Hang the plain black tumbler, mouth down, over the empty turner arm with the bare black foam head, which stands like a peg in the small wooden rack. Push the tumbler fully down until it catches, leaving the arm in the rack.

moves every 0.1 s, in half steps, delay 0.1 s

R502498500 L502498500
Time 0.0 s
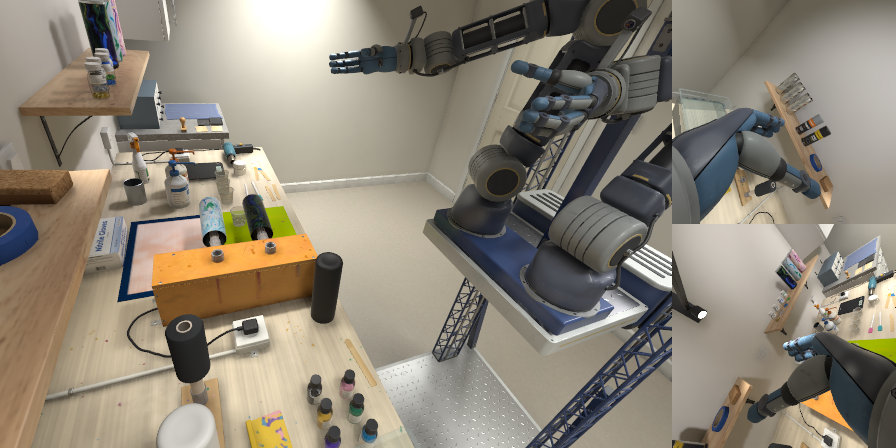C534 R509525453426500432436531570080t513490603i518589604m503590605r489590602e634493444 L560515358401491507510471595080t513510603i518411604m503411605r489410602e685508405

L492502512498502496500
L476506530494504492500
L462518548490508486500
L450536560488512480500
L446554564486514476500
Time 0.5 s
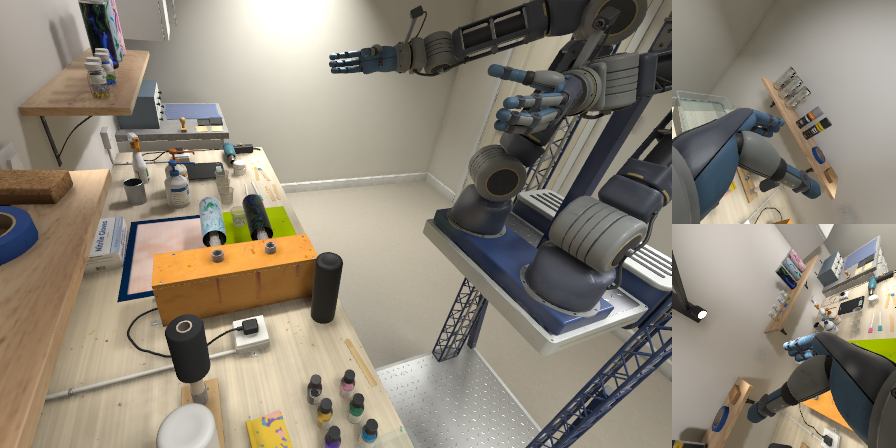C534 R509525453426500432436531570080t513490603i518589604m503590605r489590602e634493444 L553518365401499512512475596080t513510603i518411604m503411605r489410602e681507408

L448566562486514474500
L452574560484514474500
L454578556484514476500
L458582552484514476500
L460584550484514474500
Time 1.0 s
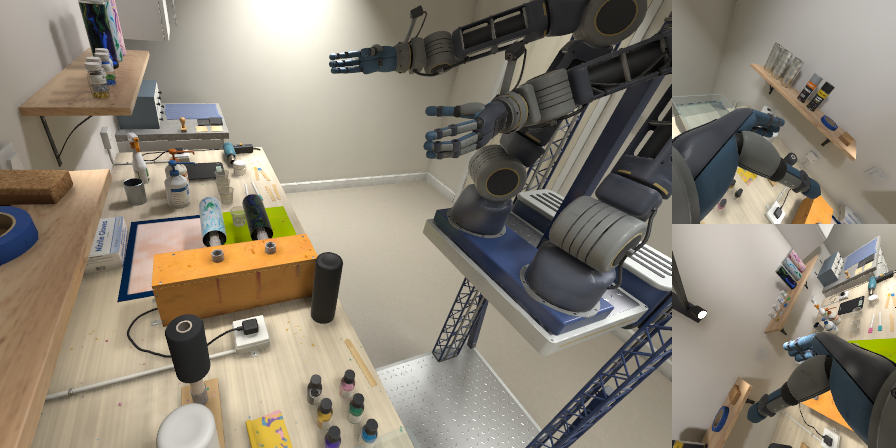C534 R509525453426500432436531570080t513490603i518589604m503590605r489590602e634493444 L539538381406524522519485597080t513510603i518411604m503411605r489410602e667499405

L462588548484514474500
L464590546486514474500
L466590546486514474500
L466590546484514476500
L466592544484514476500
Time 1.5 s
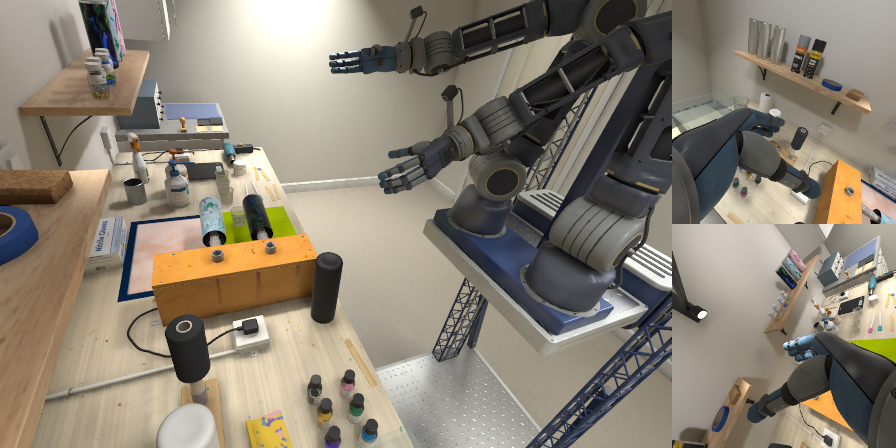C534 R509525453426500432436531570080t513490603i518589604m503590605r489590602e634493444 L529563394418550528529493596080t513510603i518411604m503411605r489410602e642491393

L468592542486514474500
L468594542486514474500
L470596540484514476500
L470596540484514476500
L472596540486514476500
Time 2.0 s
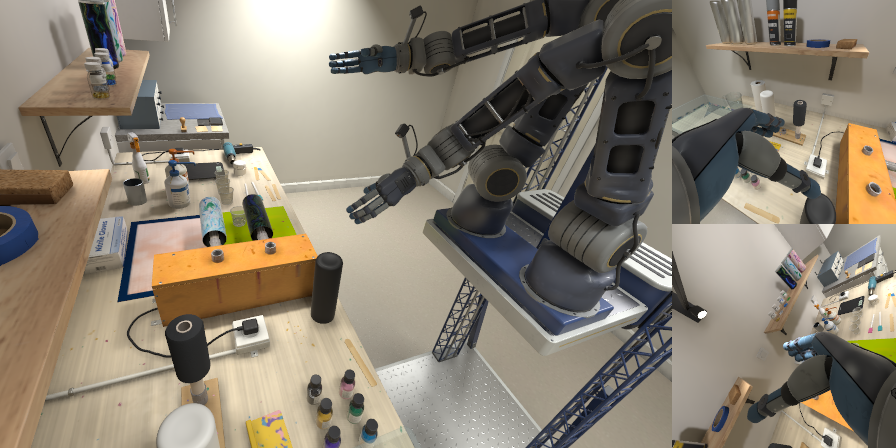C534 R509525453426500432436531570080t513490603i518589604m503590605r489590602e634493444 L521590405436571529540498592080t513510603i518411604m503411605r489410602e603496376

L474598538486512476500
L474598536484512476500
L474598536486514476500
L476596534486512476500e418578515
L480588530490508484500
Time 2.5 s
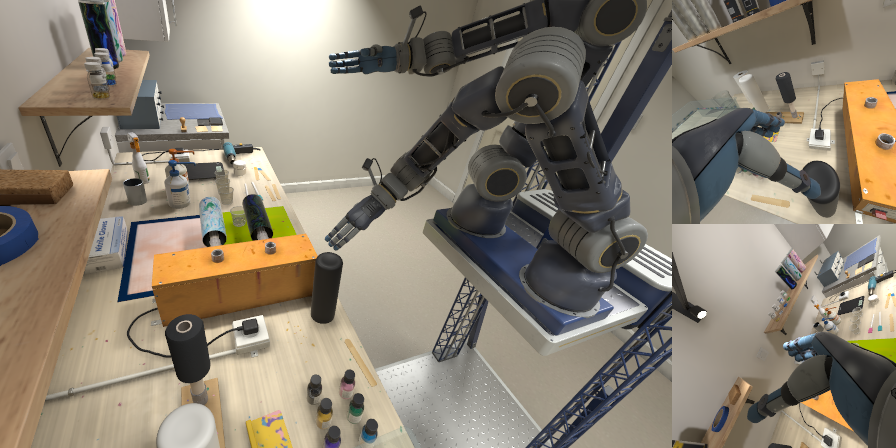C534 R508525453426500432436531570080t513490603i518589604m503590605r489590602e634493444 L513617415457587525551500586080t513510603i518411604m503411605r489410602e574514377

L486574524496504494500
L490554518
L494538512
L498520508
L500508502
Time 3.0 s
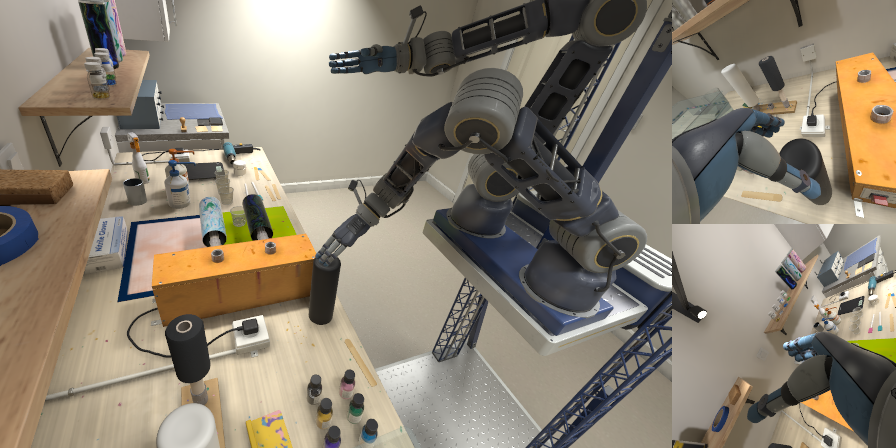C534 R509525453426500432436531570080t513490603i518589604m503590605r489590602e634493444 L510634420463590523553500585080t513510603i518411604m503411605r489410602e561530382

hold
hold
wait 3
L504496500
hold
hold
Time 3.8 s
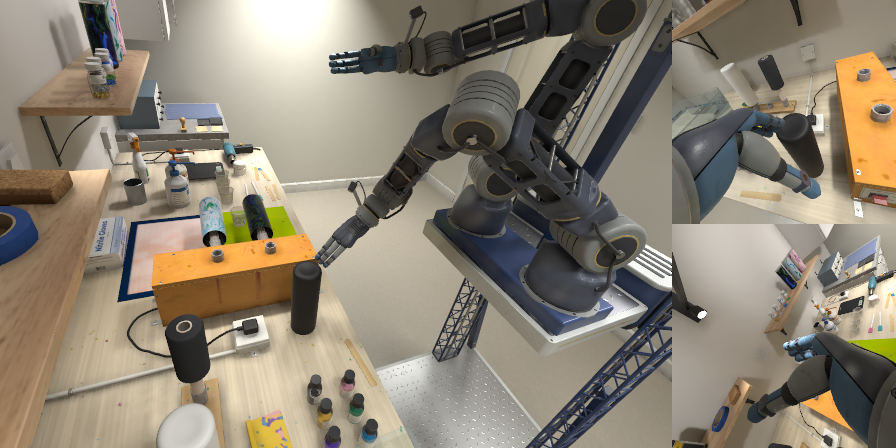C534 R508525453426500432436531570080t513490603i518589604m503590605r489590602e634493444 L510634420462590523553500585080t513510603i518411604m503411605r489410602e560531382

L500498498
L486498488
L470498476
L458500466
L454506462
L458522464500500500500e484526474
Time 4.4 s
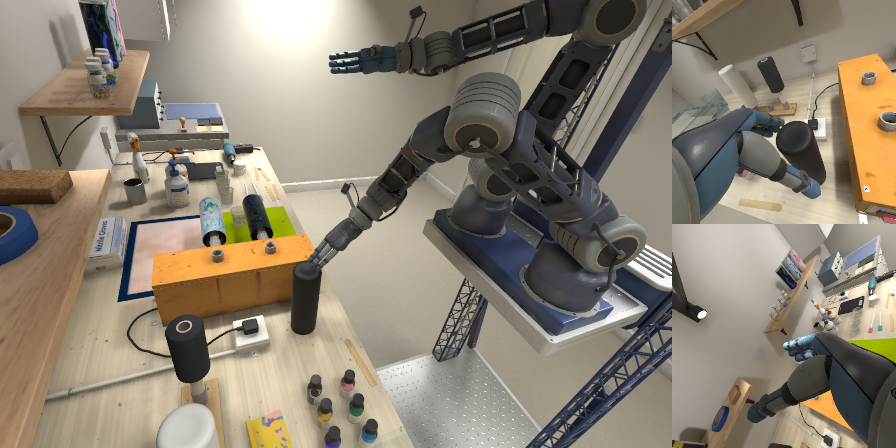C534 R508525453426500432436531570080t513490603i518589604m503590605r489590602e634493444 L504634416463590523553500585080t513510603i518411604m503411605r489410602e560531379

L466538472e478538480
L480548484e476544492
L494552494e478542500
L502544500e482536504
L502530500
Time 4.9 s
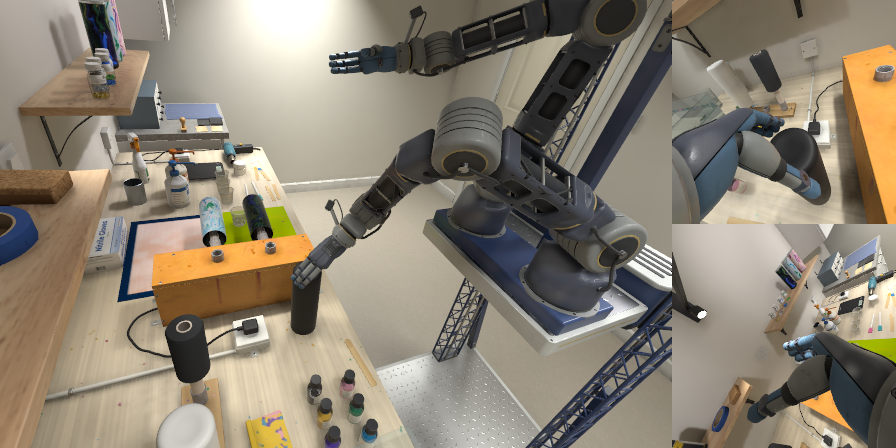C534 R509525453426500432436531570080t513490603i518589604m503590605r489590602e634493444 L496645410463590523553500585080t513510603i518411604m503411605r489410602e554540376

L502514500
hold
hold
hold
Lt500489501m500512500r500512500
hold
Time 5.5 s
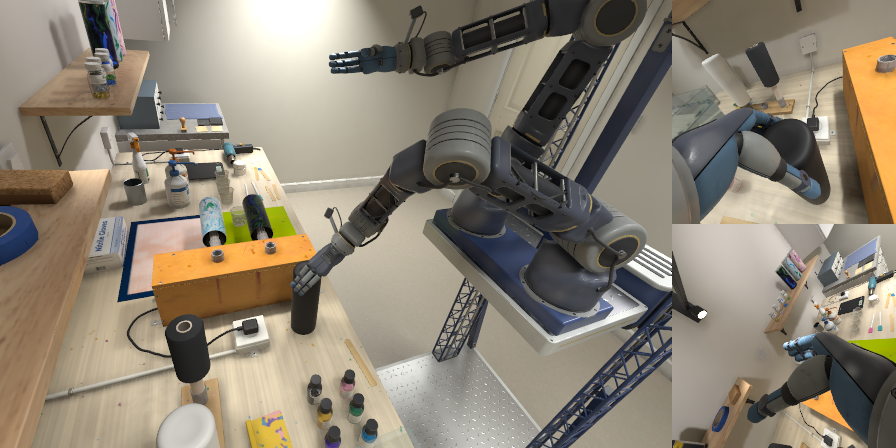C534 R509525453426500432436531570080t513490603i518589604m503590605r489590602e634493444 L496649409463590523553500585080t513510603i518411604m503411605r489410602e553544376

Lt500487501m500512500r500511500
Lt500496501i500503501m500501500r500501500
L502498500t500485502i500510503m500504500r500498500
Lt501472500i499516504m500508500
L502488500t501467498i499517503m500510500
L502468498t501467497i499517503m500512499r500501500
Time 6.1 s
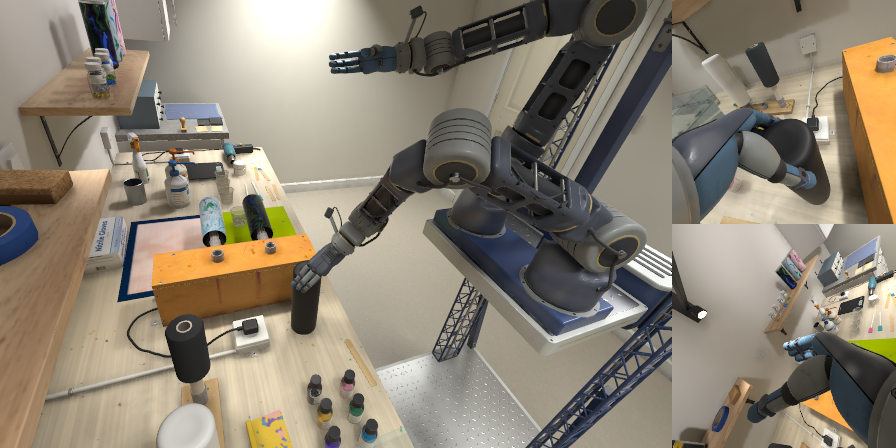C534 R509525453426500432436531570080t513490603i518589604m503590605r489590602e634493444 L496649410463590523553500585072t513500605i518413605m503419605r489420602e553544376

L500440498
L496414494m501513499
L494398488e542430482
L496392480502496504500e548430476
L494394472504494506500
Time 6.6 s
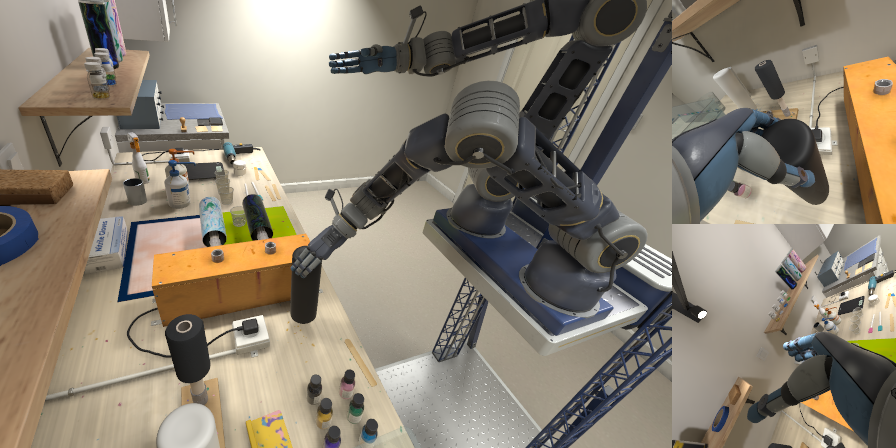C534 R509525453426500432436531570080t513490603i518589604m503590605r489590602e634493444 L495632408463590523553500585069t512499605i517415606m503419605r489420602e560531374

L490396466504494508500
L486398458504494508500
L482402450504494508500
L476408444504494508500
L470414440502492508500
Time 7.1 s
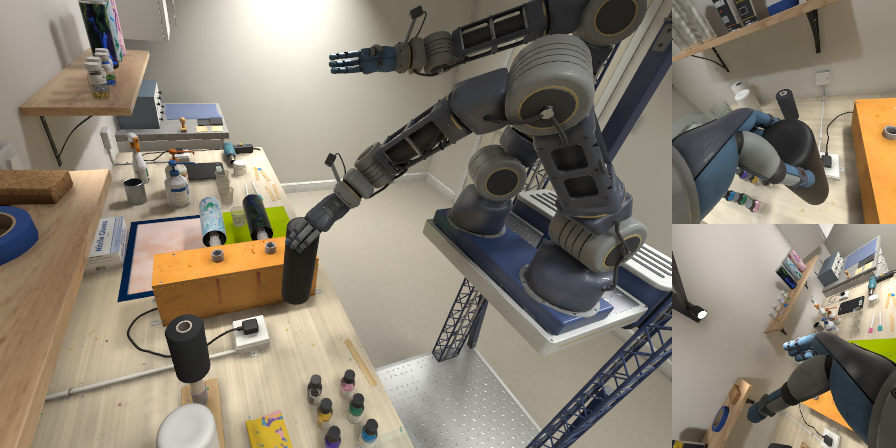C534 R509525453426500432436531570080t513490603i518589604m503590605r489590602e634493444 L491605398455586524548500588069t512499605i518415606m503419605r489420602e575515369

L466420434502492508500e532480472
L463426428504494508500
L459434422504494508500
L455442422504492510500
L453452418504492510500
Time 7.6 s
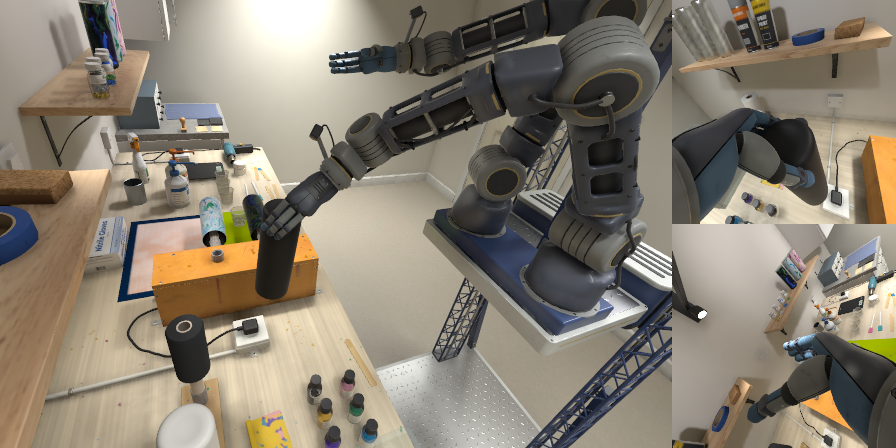C534 R509525453426500432436531570080t513490603i518589604m503590605r489590602e634493444 L481585380448582524542501591069t512499605i518415606m503418605r489420602e583509362

L451462414504494508500
L449470412504494508500
L447480412504492508500t503469498i499514503m500513500
L451488420502494508500
L456494434
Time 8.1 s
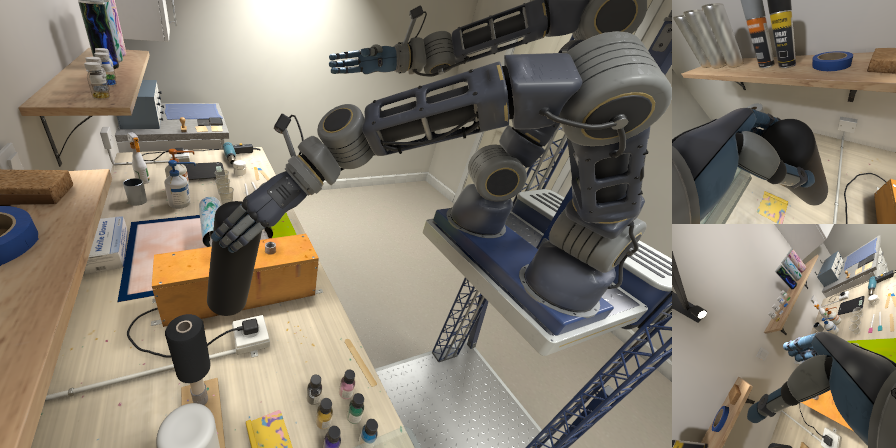C534 R509525453426500432436531570080t513490603i518589604m503590605r489590602e634493444 L467576357441577523536500593070t512499605i518415605m503418605r489420602e580514354

L466498452500498504500
L476500468
L488500484
L496498492500500500500
hold
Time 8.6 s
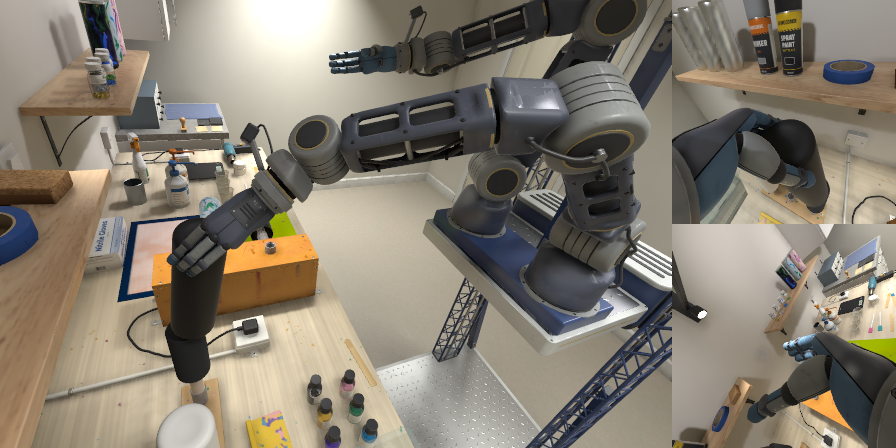C534 R509525453426500432436531570080t513490603i518589604m503590605r489590602e634493444 L458576344438576522534500594070t512500605i517414605m502419605r489421602e575521349

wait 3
L502496502
hold
L502496502
hold
hold
L502500500502500506500
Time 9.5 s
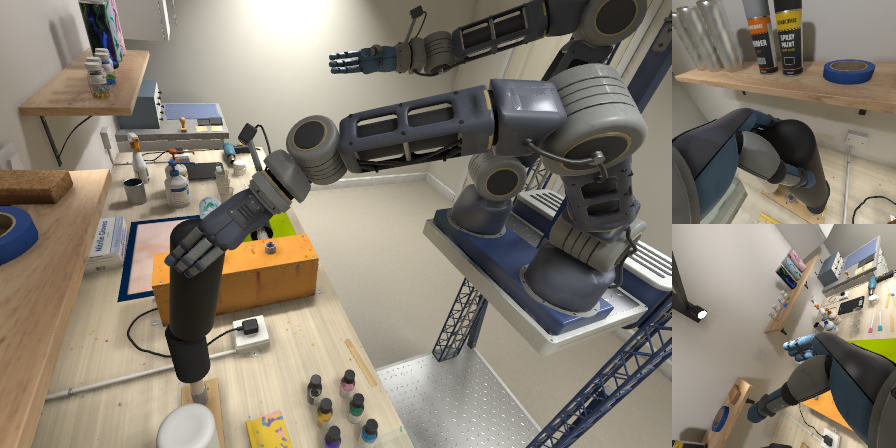C534 R509525453426500432436531570080t513490603i518589604m503590605r489590602e634493444 L457576344439576522534500594070t512500605i517414605m502419605r489421602e575522349

L502506498504500510500
L504510498
L504510500
L502514502t502468497i500514503m502512500
L500516502
